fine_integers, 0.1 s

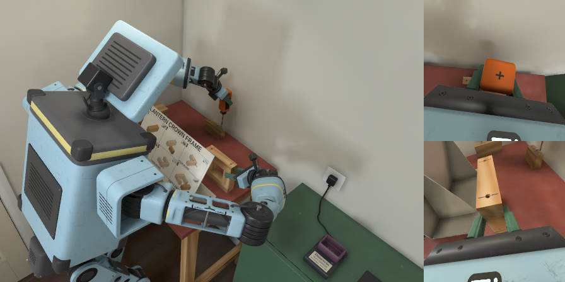R 512 -203 108, -1 87 -50, 100 1 0, 37. L 742 77 232, 64 -8 -77, -12 -99 0, 42. Base. Camera -239 -782 1072, 55 52 -65, 73 -67 8
51177,-20286,10795,-15724,-15867,-9045,3747,74164,7722,23168,29081,-1822,10556,4172,0,0,0

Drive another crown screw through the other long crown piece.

51162,-20286,10794,-15731,-15872,-9057,0,74174,7709,22633,29083,-1829,10549,3180,2,0,0
